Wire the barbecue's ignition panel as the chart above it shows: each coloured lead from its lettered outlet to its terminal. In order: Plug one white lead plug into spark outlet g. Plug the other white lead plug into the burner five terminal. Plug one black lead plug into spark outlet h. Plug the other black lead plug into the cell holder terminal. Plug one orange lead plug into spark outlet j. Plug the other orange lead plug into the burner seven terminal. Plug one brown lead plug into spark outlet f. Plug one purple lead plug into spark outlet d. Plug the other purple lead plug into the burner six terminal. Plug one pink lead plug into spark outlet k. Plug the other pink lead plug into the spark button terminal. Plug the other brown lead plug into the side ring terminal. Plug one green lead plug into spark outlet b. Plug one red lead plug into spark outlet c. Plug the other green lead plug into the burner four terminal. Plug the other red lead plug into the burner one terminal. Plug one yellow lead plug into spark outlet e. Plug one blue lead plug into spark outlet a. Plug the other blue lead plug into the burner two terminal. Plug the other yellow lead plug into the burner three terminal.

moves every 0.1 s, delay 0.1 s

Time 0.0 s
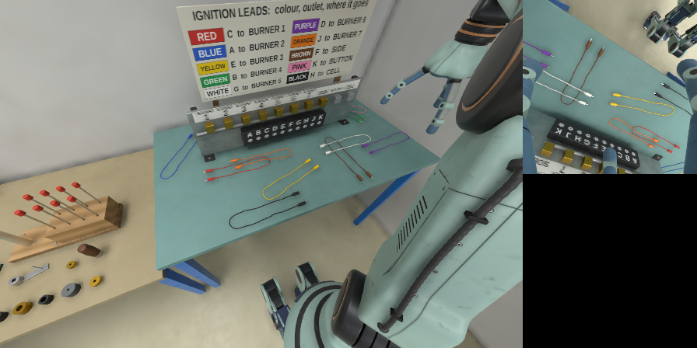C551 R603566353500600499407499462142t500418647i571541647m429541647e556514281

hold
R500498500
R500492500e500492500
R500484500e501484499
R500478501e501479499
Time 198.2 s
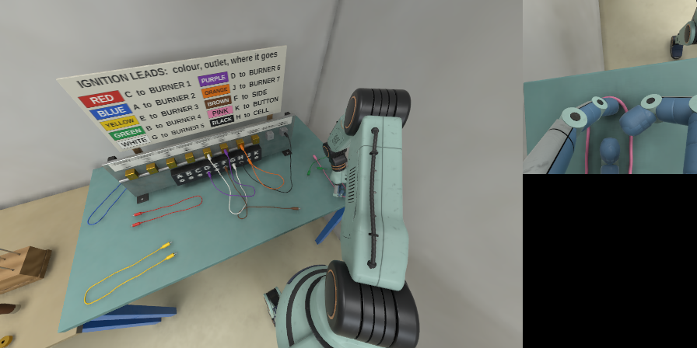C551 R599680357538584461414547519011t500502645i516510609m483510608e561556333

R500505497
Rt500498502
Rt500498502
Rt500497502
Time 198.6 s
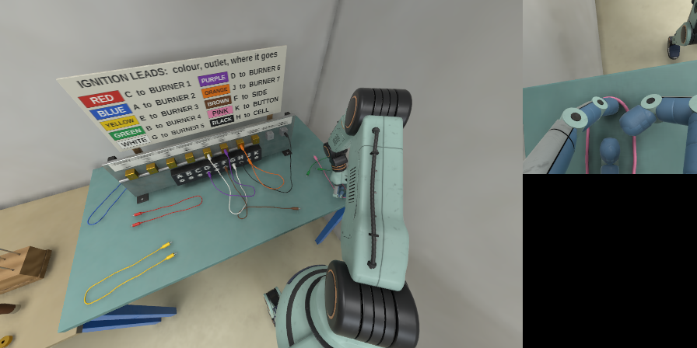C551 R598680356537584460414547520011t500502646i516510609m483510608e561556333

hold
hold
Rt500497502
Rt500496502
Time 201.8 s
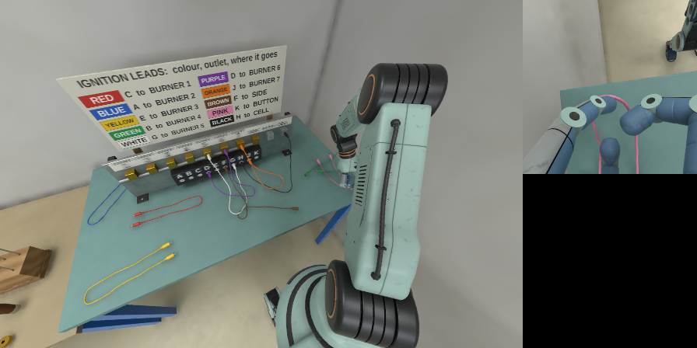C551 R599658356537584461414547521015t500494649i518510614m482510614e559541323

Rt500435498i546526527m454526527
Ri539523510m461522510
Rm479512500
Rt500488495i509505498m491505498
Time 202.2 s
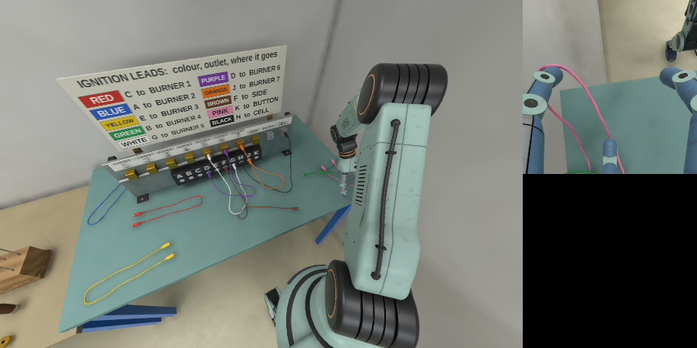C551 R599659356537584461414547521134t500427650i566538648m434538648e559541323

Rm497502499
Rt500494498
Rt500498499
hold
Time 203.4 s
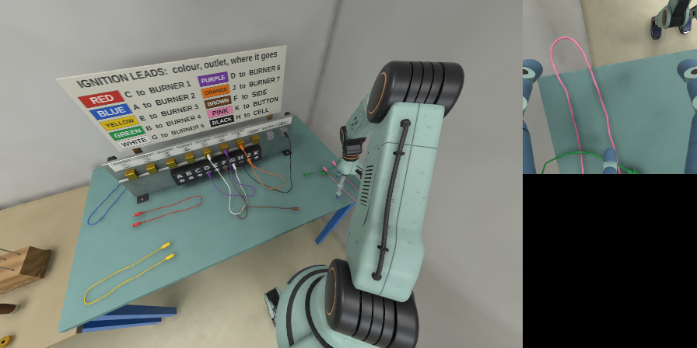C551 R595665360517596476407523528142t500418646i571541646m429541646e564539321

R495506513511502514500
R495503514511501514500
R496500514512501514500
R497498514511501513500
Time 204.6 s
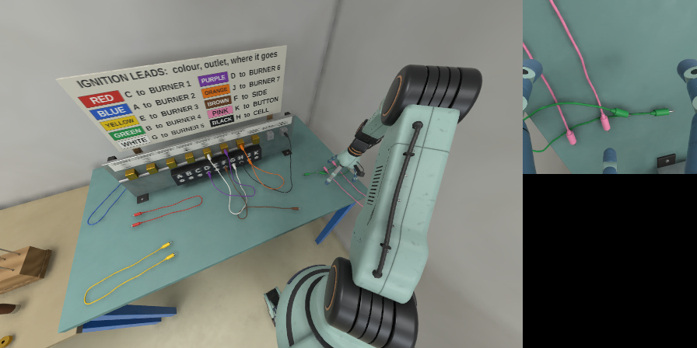C551 R589665376487599501406487533142t500418646i571541646m429541646e569541321

hold
hold
hold
hold
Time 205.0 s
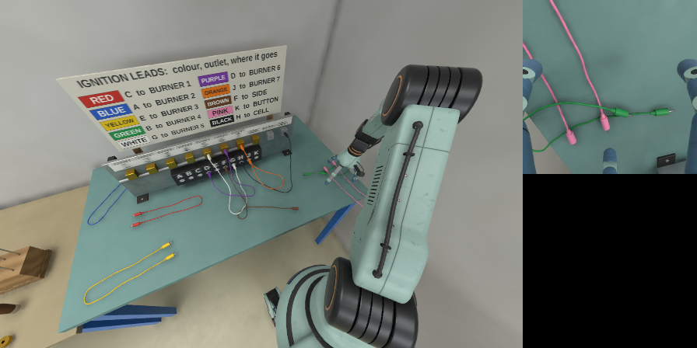C551 R589665376487599501406487533142t500418646i571541646m429541646e569541321

hold
hold
hold
hold
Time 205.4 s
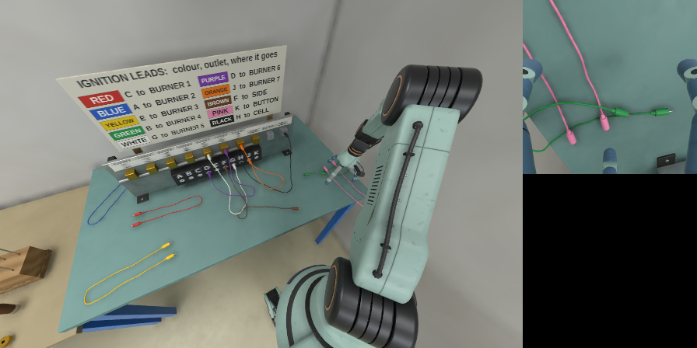C551 R589665376487599501406487533142t500418646i571541646m429541646e569541321

hold
hold
R501493501501501500500t500505500i494497500m506497500
R502487502503503500500t500513500i489494500m511494500
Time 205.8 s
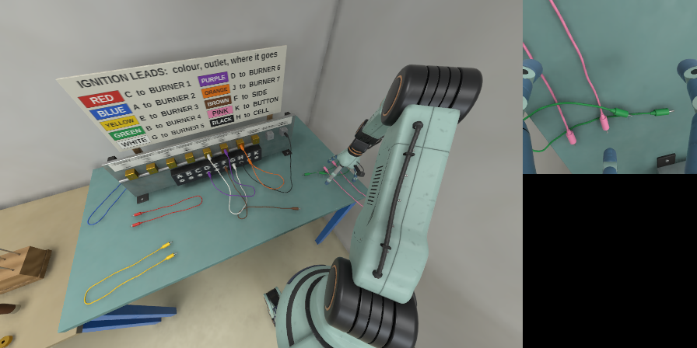C551 R589665376487599501406487533142t500418646i571541646m429541646e569540320

R503487503503508501500t500512500i489494500m510494500
R503491504503513503500t500510500i490494500m510494500
R504494505503515504500t500506500i490494500m510494500
R505496504503516504500t500505500i490494500m510494500
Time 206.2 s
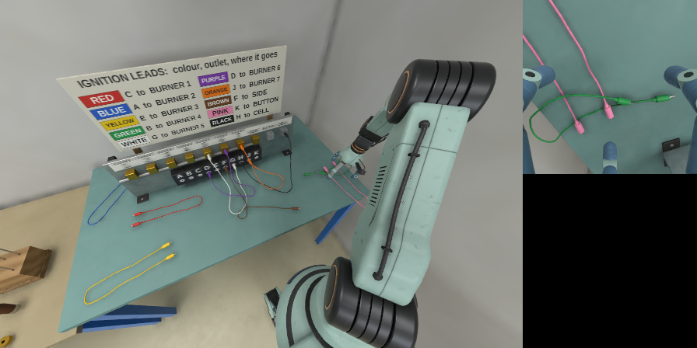C551 R590660378485599507412483545117t500433647i557533647m443533647e570537317

R504497504503516504500t500505500i490494500m510494500
R503498504503515504500t500506500i490494500m510494500
R504498505503515505500t500508500i490494500m510494500
R505499505503516505500t500509500i490494497m510494498
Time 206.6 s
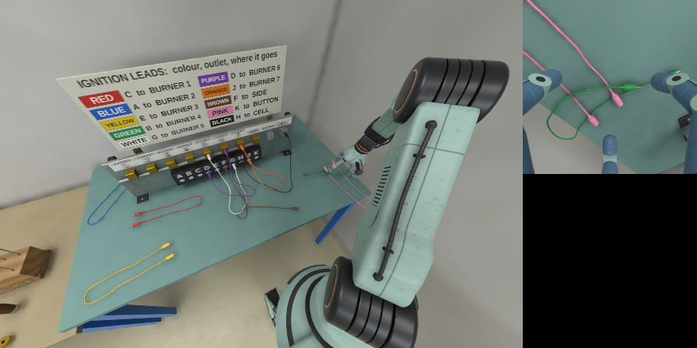C551 R592659380482597515426476563093t500440647i545526647m455526647e572537316

R504500505502516505500t500509500i490494493m510494494
R504500504502516505500t500509500i489494489m510494490
R504500505502516505500t500508500i489494489m511494488
R504500505502515505500t500512494i490495493m510494492
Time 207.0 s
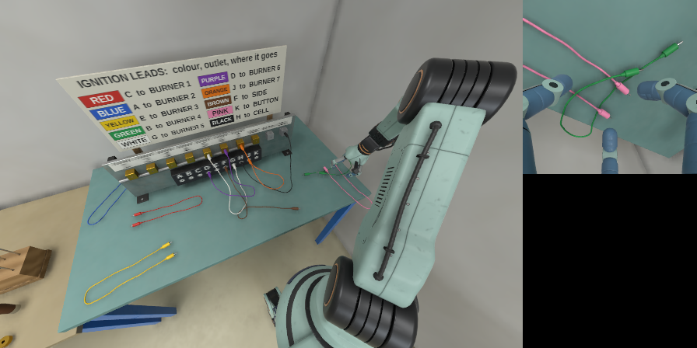C551 R594658382479595523446469578064t500451647i531518638m468518639e574537315

R504500505502515505500t500512490i491495496m509495495
R504500504501516505500t500512488i494497499m508495499
R504501505501516506500t500511491i495497499m505497499
R504501505502515506500t500509495i496498500m504498500
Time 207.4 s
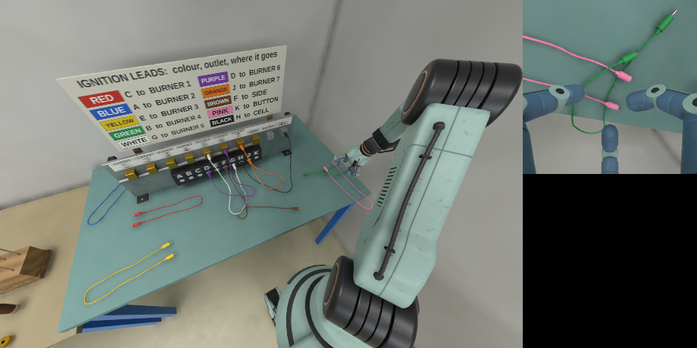C551 R595658385479593530469465588039t500467636i521513633m479512633e575537315

R504501505502515505500t500507498
R504502505501516506500t500505500
R504502505501515506500t500505500
R504502505501515506500i499499499m501499499
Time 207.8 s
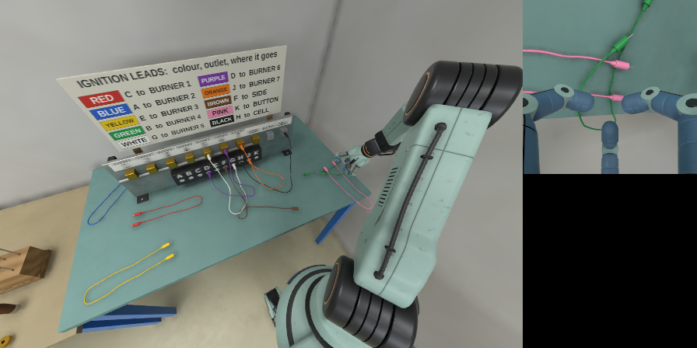C551 R597659387478590537493461592028t500476633i518511633m482511633e577538315

R504503505501515506500t500504499i496497498m504498498
R504503505501515506500t500501499i498499499m502499499
R504503505501515506500t500500501i501501501m499500501
R504504505500515506500t500500501m498501501
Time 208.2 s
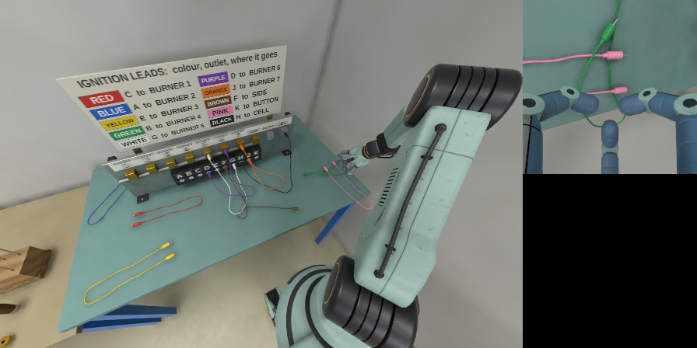C551 R599660390480588543518460590022t500479632i516509631m484509631e578539316

R504504505500515506500i502501501
R504504505501516507500
R504505505501516507500
R504506505500515506500
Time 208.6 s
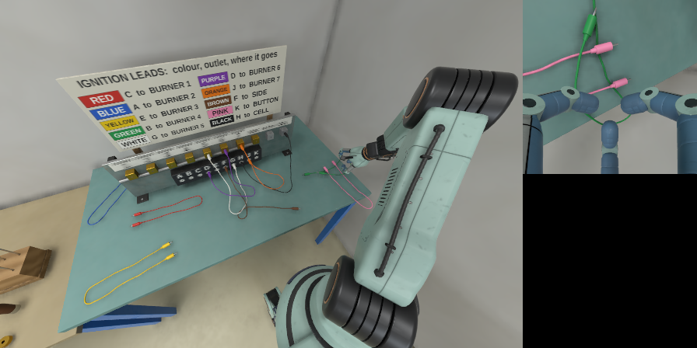C551 R600662392482586548542463583025t500479633i518511633m482510632e579541317

R504507506500515506500
R504508506500515507500
R504511505500515507500
R504513505500513507500
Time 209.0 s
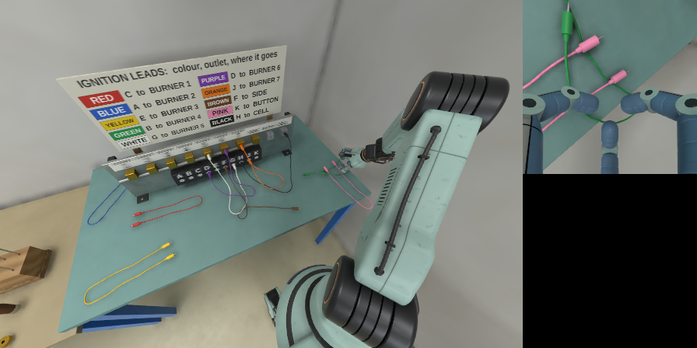C551 R602665394485585551563469571025t500479633i518511633m482510632e580544319

R503515505499508504500
R502516503499503502500
R500510502
R500504500
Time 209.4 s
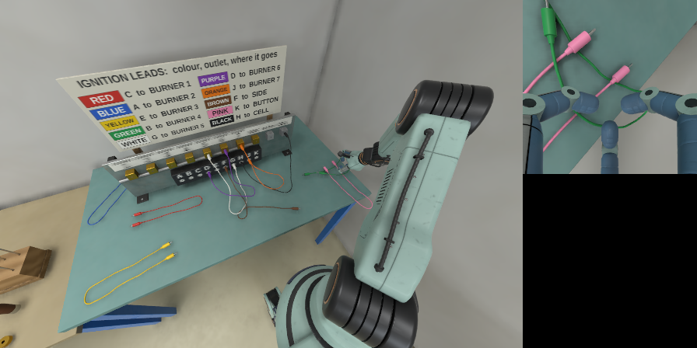C551 R603672396485584551572474564025t500479633i518511633m482510632e582549322

hold
hold
R494503519500498500500
R488506537499496499500
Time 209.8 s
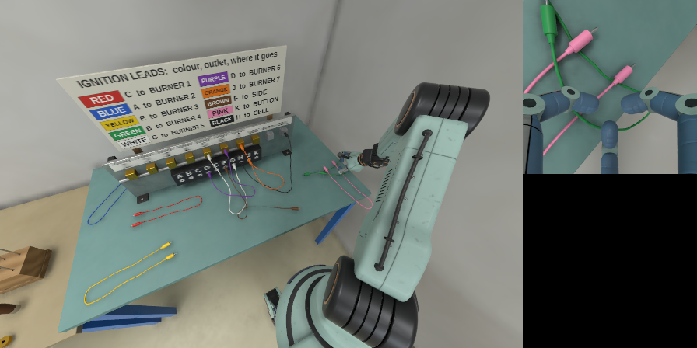C551 R603672397485584552572473564025t500479633i518511633m482510632e581550323

R487509539499495499500
R489509533500496500500
R492508525500496500500
R494508519500496500500
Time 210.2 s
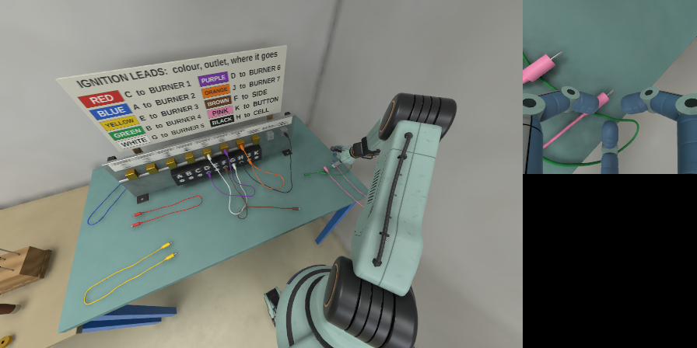C551 R598676412482585549567474569025t500479633i518511633m482510632e579560330

R496508514501497500500
R497509510
R499508506
R499507503
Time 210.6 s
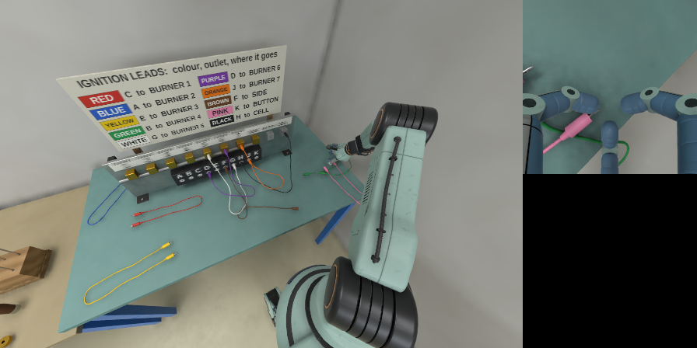C551 R596680418480585549564474572025t500479633i518511633m482510632e579565333

R500506501
R500506500
R500504500
R500501499
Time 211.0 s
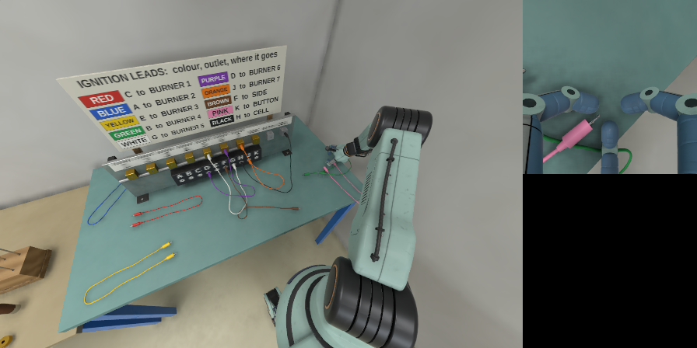C551 R596682418480585549565474572025t500479633i518511633m482510632e580567333

R501501495
R503501492t500499500
R504501490
R504501489
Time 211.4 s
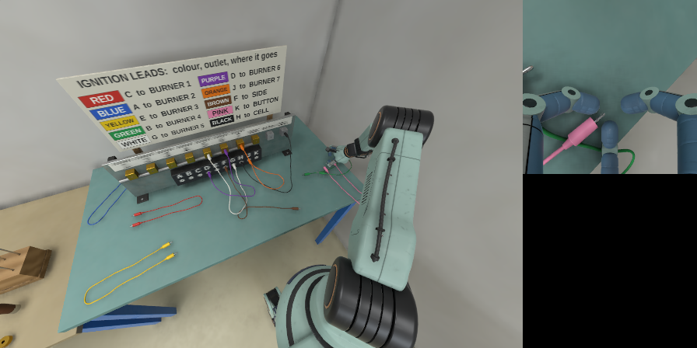C551 R597682416480585549565474572025t500480632i518511633m482510632e580566332

R504501490
R504501490
R504501490t500498501
R503501490500499499500
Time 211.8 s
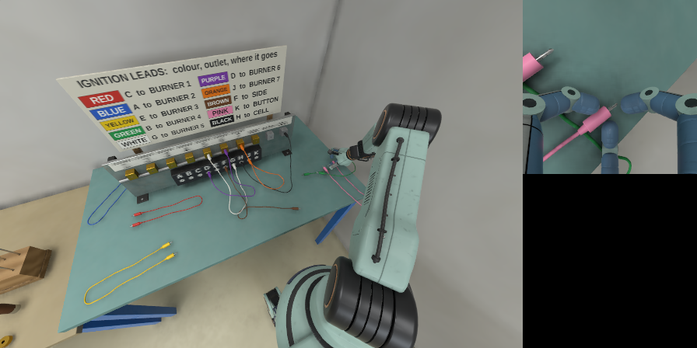C551 R599682411480585549565474572025t500480632i518511633m482511632e582563331

R502500494
R501500498500500500500t500499501i499499500
R500501500t500503499i497498498m503498498
R500502500t500505497i494496496m506496496
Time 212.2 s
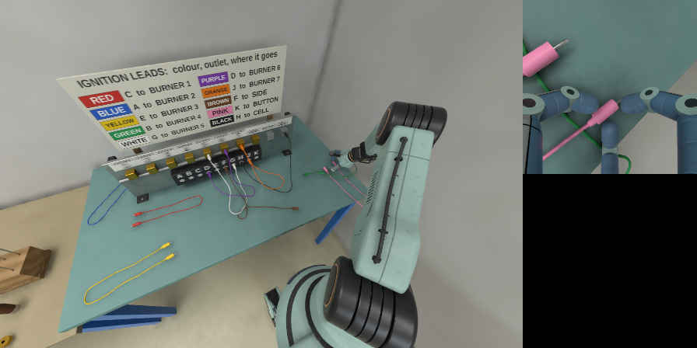C551 R599682409480585549564474572025t500479633i517510633m482510632e582563330

R500503500t500508496i491495494m509494494
Rm508495496
R500502501t500505498i494497497
Rt500505498i497498499m505496497
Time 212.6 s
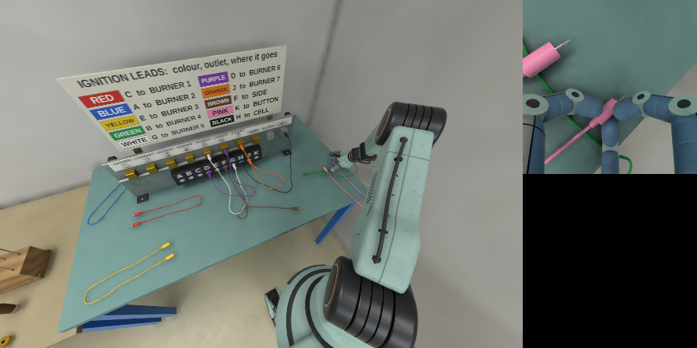C551 R599683409480585549564474572011t500484630i509505627m489508629e582563330

R501499501t500506498i497498500m505495497
R501496501
R500492500i499499501m504494498
R500489500t500505498i500500502m502495499
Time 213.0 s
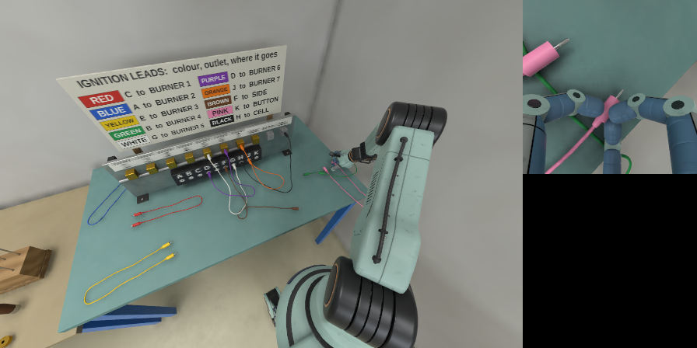C551 R599682409480585549564474572007t500485631i507504627m491509630e582562330

R500485500
R500483500
R500483500
R500485499
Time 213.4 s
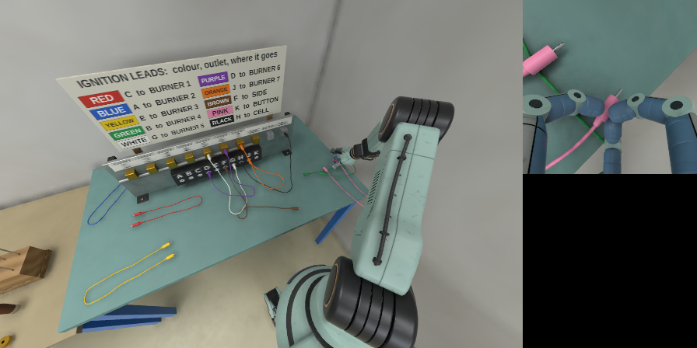C551 R599675409480585549564473572007t500485632i507504628m491509631e580557328

R500490499
R500496500
hold
hold
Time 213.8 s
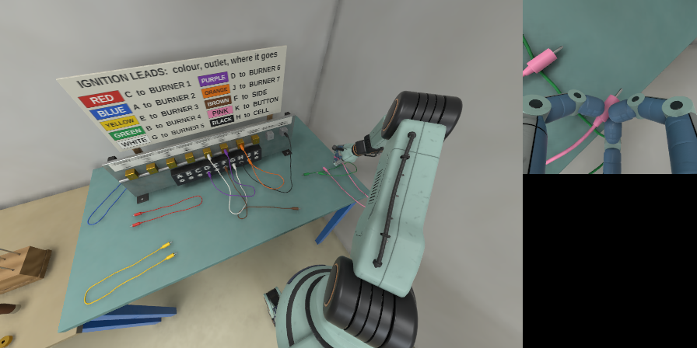C551 R599672409480585549564473572007t500485632i507504628m491509631e580555327

hold
R495491508501499499500
R488480514503498498500
R477466511503502495500
